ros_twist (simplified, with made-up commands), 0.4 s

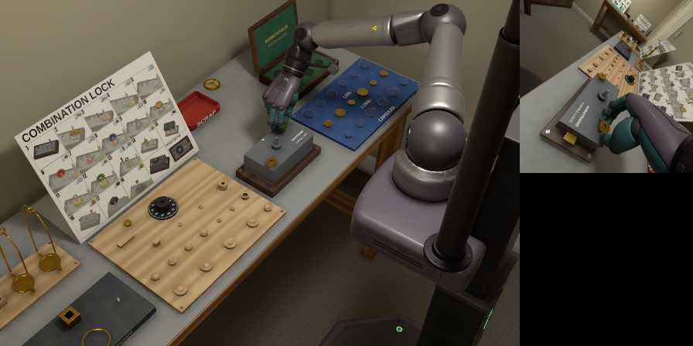R 512 -144 83, 0 0 -100, 2 100 0, 15, tips 10 32 123, 25 61 125, 7 63 125, -10 43 56, -22 42 51. Base. Camera -231 985 1272, 41 -57 -71, -81 -59 0

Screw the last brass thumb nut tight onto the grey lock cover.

twist: {linear: {x: 0.000, y: -0.001, z: 0.000}, angular: {x: -0.01, y: 0.00, z: -0.35}}
gripper: {position: 0.000}
thumb: {thumb_x: 0.005, thumb_y: -0.003, thumb_z: 0.001}
index: {index_x: 0.000, index_y: 0.000, index_z: 0.000}
middle: {middle_x: 0.000, middle_y: 0.000, middle_z: 0.000}
ring: {ring_x: 0.000, ring_y: 0.000, ring_z: 0.000}
little: {little_x: 0.000, little_y: 0.000, little_z: 0.000}
cmd_vel: {linear: {x: 0.000, y: 0.000}, angular: {z: 0.000}}
